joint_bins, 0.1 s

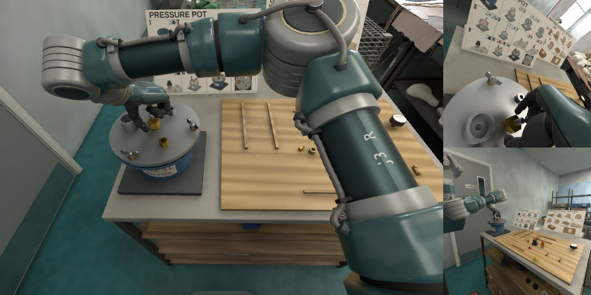R joints 107 -8 -98 85 77 -102 122, 498 171 180, 0 -1 -100, 84 -55 0, 23, tips 14 20 125, 15 73 125, 6 44 74, -10 40 65, -21 39 59. Torso joints 655. Base. Head 0 52. Camera 129 0 540, 62 0 -79, 0 -100 0

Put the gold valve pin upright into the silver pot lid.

128 129 128 129 128 128 128 61 128 128 128 128 128 128 128 128 128 128 128 128 128 128 128 128 128 128 128 128 128
